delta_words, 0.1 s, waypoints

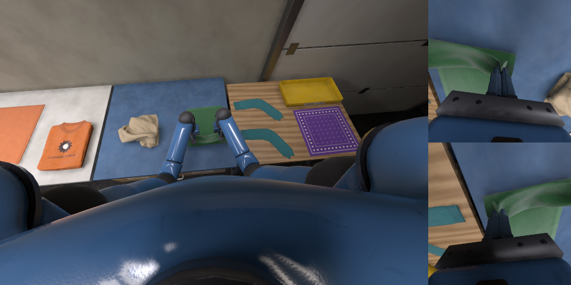R 43 814 401, 0 100 3, -100 0 -10, 4. L -132 815 379, 0 100 3, -99 0 -10, 4. Base. Head -6 67. Camera 1739, 0 92 39, 100 0 0

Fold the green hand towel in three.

R up 1 near 1 tipaway 1 close 4 L left 1 near 1 tipaway 0 close 4 B500500500
